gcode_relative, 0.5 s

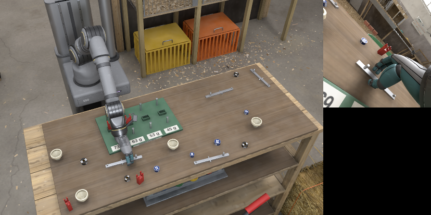R 614 34 28, 0 0 -100, 100 -6 0, 25, tips 13 20 105, 20 58 106, 5 57 105. Base. Camera 1422 -141 1160, -65 26 -72, 38 93 -1

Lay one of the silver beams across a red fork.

G91 G1 X-0.4 Y-0.1 Z-2.4 A0.0 B0.0 C0.0 S17.0
M100 (thumb) 0.1 5.4 0.4
M100 (index) 0.0 -5.9 -0.5
M100 (middle) 0.0 -4.9 0.0
